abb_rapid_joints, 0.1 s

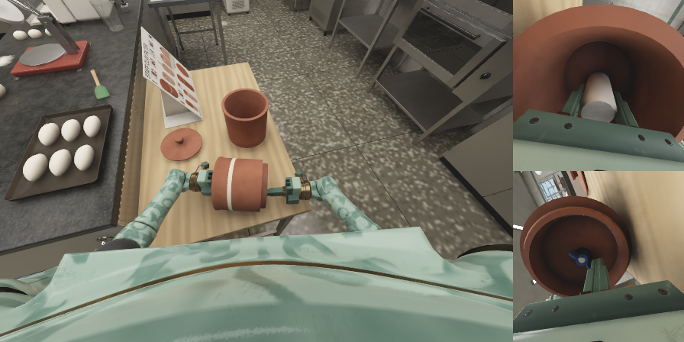R joints 3 20 -24 78 133 -79 13, 330 -54 70, 5 99 -11, -15 -10 -98, 0. L joints 16 14 -22 62 142 -103 12, 360 52 92, -14 -99 0, 0 0 100, 49. Torso joints 432. Base. Camera 103 -4 651, 48 -4 -88, -7 -100 0
T_ROB_R: MoveAbsJ [3.4,20.1,-24.4,78.1,132.9,-79.1,12.7], vmax, fine, tool0;
T_ROB_R: g_MoveTo 0.0;
T_ROB_L: MoveAbsJ [15.9,14.0,-22.3,61.7,142.5,-103.0,11.8], vmax, fine, tool0;
T_ROB_L: g_MoveTo 49.2;
Set_torso [431.5];
Set_base [0.0,0.0,0.0];

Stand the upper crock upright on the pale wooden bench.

T_ROB_R: MoveAbsJ [3.6,20.0,-24.1,77.9,139.9,-85.4,10.6], vmax, fine, tool0;
T_ROB_L: MoveAbsJ [15.6,13.9,-22.3,62.3,141.7,-102.3,11.7], vmax, fine, tool0;
T_ROB_L: g_MoveTo 39.2;
Set_base [0.0,0.1,0.0];
